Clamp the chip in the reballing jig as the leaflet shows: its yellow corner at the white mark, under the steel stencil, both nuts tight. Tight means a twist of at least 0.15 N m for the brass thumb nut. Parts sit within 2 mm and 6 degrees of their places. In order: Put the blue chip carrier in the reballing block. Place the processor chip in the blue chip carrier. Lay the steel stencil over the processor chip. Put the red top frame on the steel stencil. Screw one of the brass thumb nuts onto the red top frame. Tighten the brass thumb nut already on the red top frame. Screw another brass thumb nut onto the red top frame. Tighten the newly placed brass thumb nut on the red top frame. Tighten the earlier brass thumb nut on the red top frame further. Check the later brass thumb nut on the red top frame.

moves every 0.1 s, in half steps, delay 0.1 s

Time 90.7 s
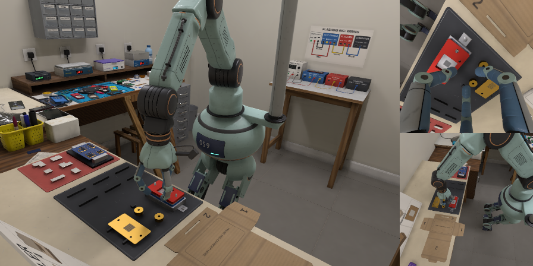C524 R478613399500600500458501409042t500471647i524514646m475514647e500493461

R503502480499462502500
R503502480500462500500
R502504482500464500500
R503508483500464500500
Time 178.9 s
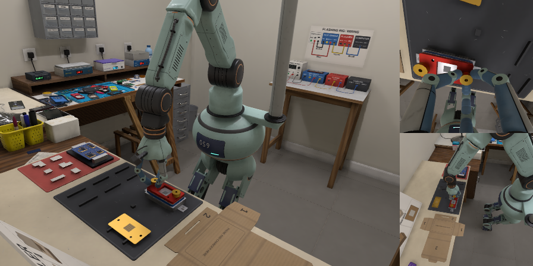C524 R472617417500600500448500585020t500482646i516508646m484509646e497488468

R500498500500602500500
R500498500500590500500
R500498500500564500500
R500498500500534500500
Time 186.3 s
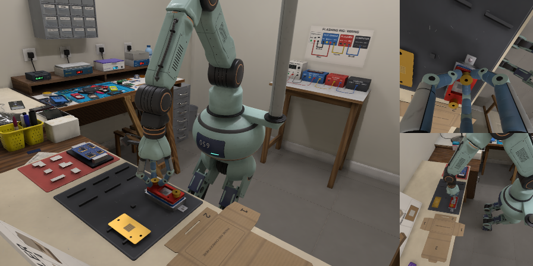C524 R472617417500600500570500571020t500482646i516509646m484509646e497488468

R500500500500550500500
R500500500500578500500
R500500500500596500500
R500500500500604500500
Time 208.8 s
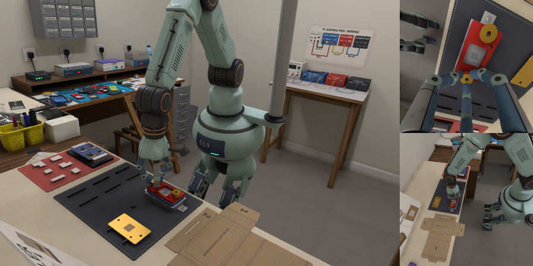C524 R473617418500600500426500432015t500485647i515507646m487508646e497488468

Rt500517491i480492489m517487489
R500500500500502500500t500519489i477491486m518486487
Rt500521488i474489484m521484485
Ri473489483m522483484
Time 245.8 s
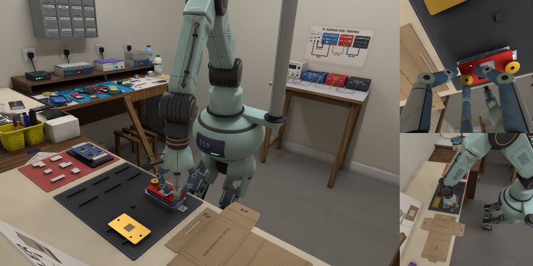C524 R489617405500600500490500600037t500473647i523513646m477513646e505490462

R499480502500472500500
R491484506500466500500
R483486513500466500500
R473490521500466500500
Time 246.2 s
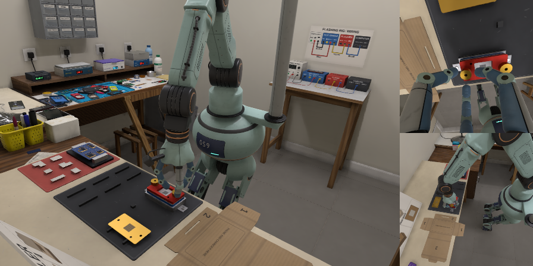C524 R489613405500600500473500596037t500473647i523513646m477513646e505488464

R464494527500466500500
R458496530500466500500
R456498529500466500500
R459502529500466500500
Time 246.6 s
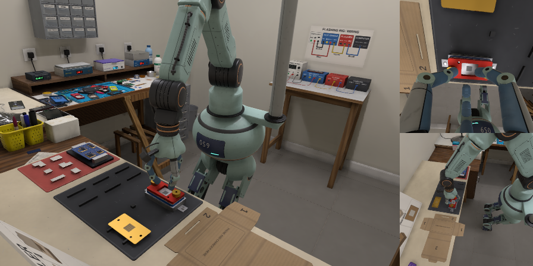C524 R481611411500600499449501586037t500473647i523513646m477513646e502486468

R463504529502466501500
R473506521502466501500
R483510513500466500500
R491516506500466500500
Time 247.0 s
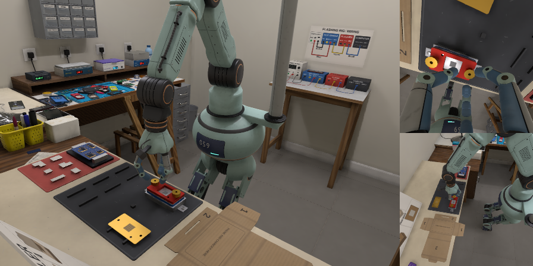C524 R474612416500600500429500570037t500473647i523513646m477513646e499485470

R496518502500468500500
R500518500500480500500
R501516498
R501512498
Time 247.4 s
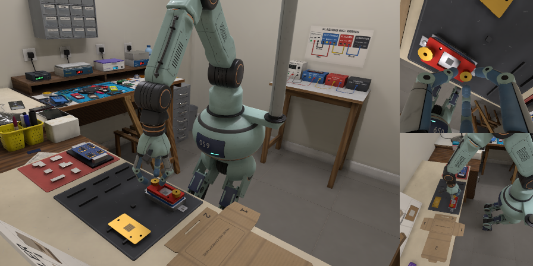C524 R472615417500600500415500553037t500473647i523513646m477513646e497487468

R500506500
hold
R502502501
hold
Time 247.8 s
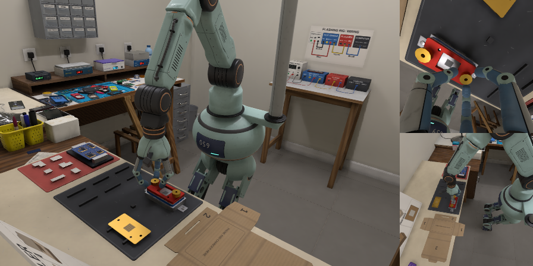C524 R472617417500600500415500553037t500473647i523513646m477513646e497488468

R500500500
Rt500507499i496497500m505497500
Rt500513499i490494500m510494500
Rt500511500i490494500m510494500
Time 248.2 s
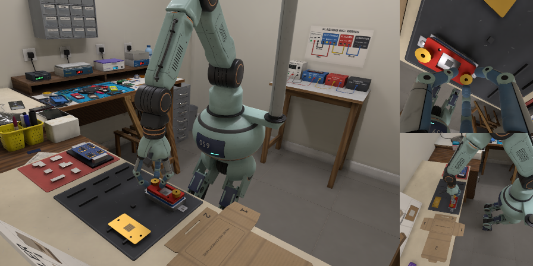C524 R472617417500600500415500553035t500475647i522513646m478513646e497488468

Rt500502500i497498499m503498499
Rt500504497i495497496m506496496
Rt500510494i489494493m512493492
Rt500511493i487493492m514492491
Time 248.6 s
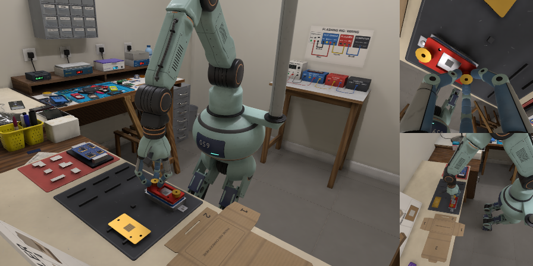C524 R472617417500600500415500553021t500482646i516509646m484509646e497488468

Rt500511494i488493493m513492492
Rt500506497i493496497m507495496
Ri494496497
hold
Rm508495496
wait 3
R500496500
hold
R500498500
hold
R500498500500524500500
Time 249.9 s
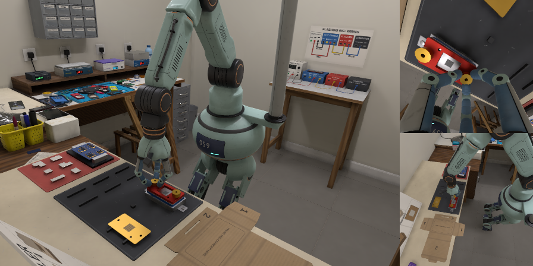C524 R472617417500600500415500553020t500482646i515509645m484509646e497488468

R500498500500566500500
R500498500500596500500
R500498500500606500500t500507497i492498497m506491496
R500498500500606500500i491501497m504488496
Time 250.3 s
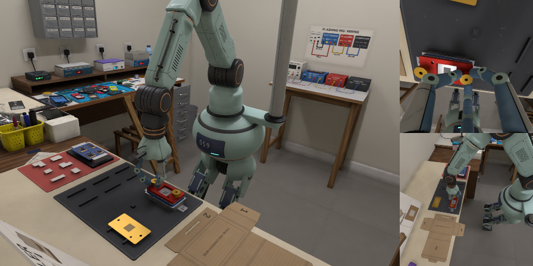C524 R472617417500600500453500588020t500482645i517506645m486513645e497488468

R500500500500606500500i490501496m505488495
R500500500500584500500i491502497m505489496
R500500500502540501500
R500500500t500507497i490499496m507491495
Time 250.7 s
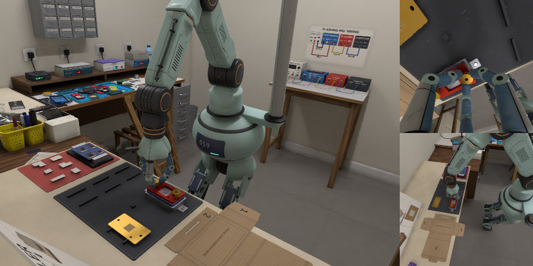C524 R472617417500600500517500598020t500483645i516507645m484509646e497488468

Rt500508496i488498495m509490494
Rt500509496i486498494m511489493
Rt500510496
hold
hold
R499502502
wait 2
Rt500507497i490498496m508492495
Rt500502499i496500499m503497499
Rt500499500i501501500m499500500
Rt500497500i503502500m497501500
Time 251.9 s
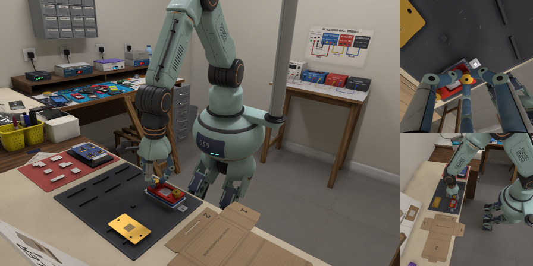C524 R472617417500600500518500598021t500482646i517507645m484510646e497488467

Rt500496500i504503500m496502500
Rt500491500i507505500m492505500
Ri506505501m494504501
Rt500495501
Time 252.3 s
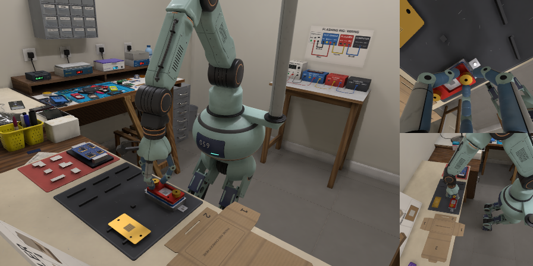C524 R472617417500600500519500598037t500473646i523512645m477513646e497488467

hold
hold
R500490500t500488500i511507500m489506500
R500478500t500476500i521513500m479512500
R502466501t500467500i529517500m471517500
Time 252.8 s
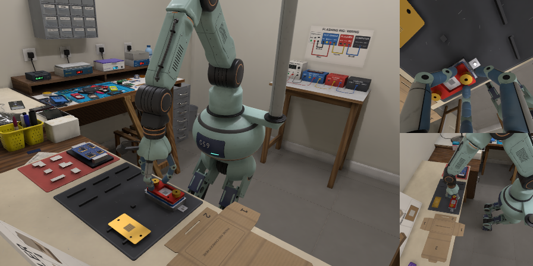C524 R472617417500600500519500598046t500469647i527515646m473515647e497488468

R502456501t500464500i532519500m467519500
R505448503t500472500i527515500m473516499
R508442502i517510499m483510499
R513440506t500491499
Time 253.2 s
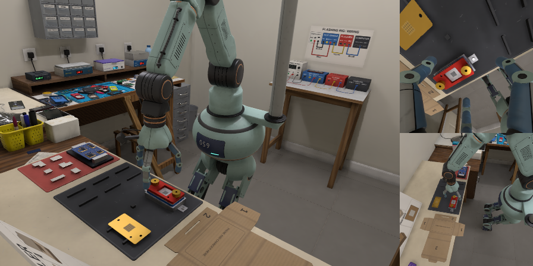C524 R473607418500600500519500598132t500426648i564537647m436537648e500483473

R516440508
R521442508t500498499
R521446508
R519454507t500501500
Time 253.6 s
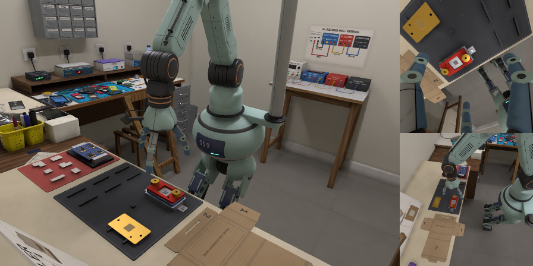C524 R476594419499600500519500598142t500417647i571541646m429541647e505476480

R517460506
R514468504
R509478501
R504490500
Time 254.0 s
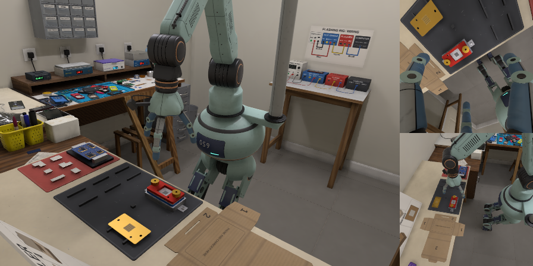C524 R480585421499600500519500598142t500418647i571541646m429541647e509472486

hold
hold
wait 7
R500498500
hold
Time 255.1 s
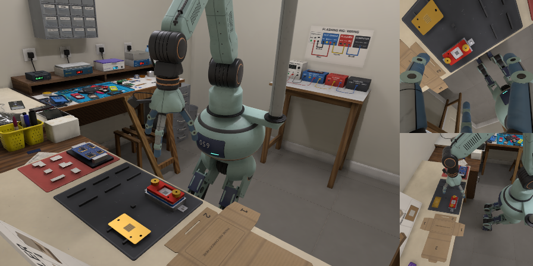C524 R481584421500600500519500598142t500418647i571541646m429541647e509472486

hold
hold
hold
hold
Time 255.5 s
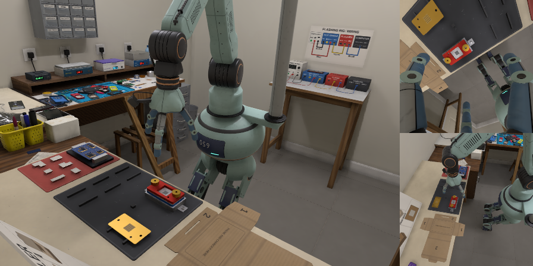C524 R481584421500600500519500598142t500418647i571541646m429541647e509472487

done
